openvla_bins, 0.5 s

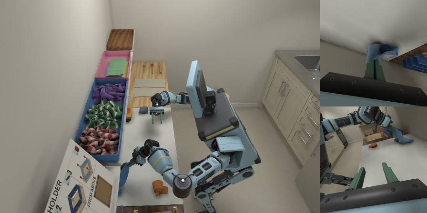R -22 115 1753, 4 85 -52, -100 2 -3, 50. L -192 367 1480, -68 63 36, 20 64 -74, 3. Base. Camera 1348, 2 -78 -62

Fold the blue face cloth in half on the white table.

131 132 128 125 128 128 115 162 89 128 146 146 115 11 128 128 128
